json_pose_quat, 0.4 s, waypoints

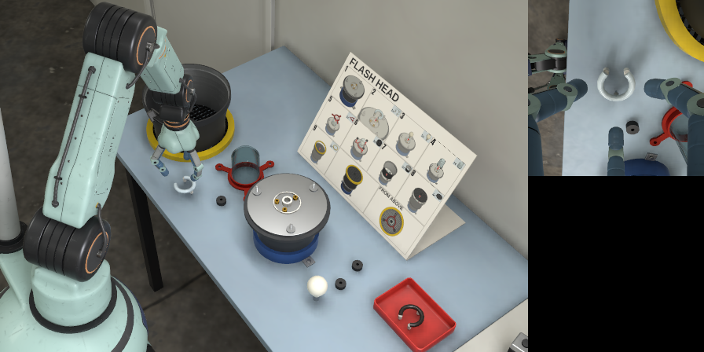R 330 250 83, -1 -1 -100, 96 -29 -1, 65, tips 0 -41 146, 35 20 147, -35 20 147. Base. Camera -181 -851 1408, 37 55 -75, 83 -56 0
{"arm": {"position": [0.330, 0.250, 0.083], "rotation": [0.000, -0.802, -0.597, 0.006], "gripper": 0.065, "thumb": [0.000, -0.041, 0.146], "index": [0.035, 0.020, 0.147], "middle": [-0.035, 0.020, 0.147]}, "base": [0.000, 0.000, 0.000]}

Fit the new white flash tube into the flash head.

{"arm": {"position": [0.331, 0.247, 0.062], "rotation": [0.001, -0.803, -0.596, 0.005], "index": [0.035, 0.021, 0.147]}}
